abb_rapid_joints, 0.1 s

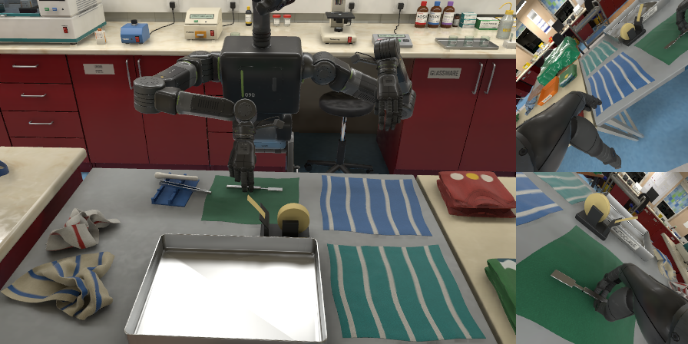R joints 102 23 -97 108 -128 83 -89, 523 -19 815, 0 0 -100, 100 -2 0, 7, tips 15 35 124, 24 56 125, 6 57 125, -10 43 56, -22 42 51. L joints 6 64 54 139 84 -110 28, 315 394 952, 0 0 -100, -100 0 0, 96, tips 15 12 123, 21 -106 124, 4 -106 125, -13 -107 122, -28 -104 102. Torso joints 170. Base. Camera 1634 67 1520, -86 -4 -51, -5 100 0
T_ROB_R: MoveAbsJ [101.8,22.7,-96.8,107.9,-128.0,82.8,-89.2], vmax, fine, tool0;
T_ROB_R: g_MoveTo 7.4;
T_ROB_R: Set_thumb [14.9,34.5,123.9];
T_ROB_R: Set_index [24.1,56.5,125.5];
T_ROB_R: Set_middle [6.4,57.3,125.1];
T_ROB_R: Set_ring [-9.8,43.0,55.9];
T_ROB_R: Set_little [-21.9,41.9,50.6];
T_ROB_L: MoveAbsJ [5.7,64.2,54.0,138.8,83.9,-110.2,28.3], vmax, fine, tool0;
T_ROB_L: g_MoveTo 96.0;
T_ROB_L: Set_thumb [15.0,12.0,123.1];
T_ROB_L: Set_index [21.1,-105.7,124.2];
T_ROB_L: Set_middle [4.0,-106.2,125.3];
T_ROB_L: Set_ring [-12.6,-106.9,121.5];
T_ROB_L: Set_little [-28.2,-104.4,102.2];
Set_torso [170.2];
Set_base [0.0,0.0,0.0];

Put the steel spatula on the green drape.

T_ROB_R: MoveAbsJ [101.9,22.6,-96.8,108.0,-128.0,82.9,-89.2], vmax, fine, tool0;
T_ROB_R: g_MoveTo 14.3;
T_ROB_R: Set_thumb [14.9,30.5,123.9];
T_ROB_R: Set_index [24.5,63.5,125.4];
T_ROB_R: Set_middle [6.4,64.4,125.1];
T_ROB_R: Set_ring [-9.8,41.4,62.1];
T_ROB_R: Set_little [-20.9,40.3,55.8];
Set_base [0.0,-0.1,0.0];
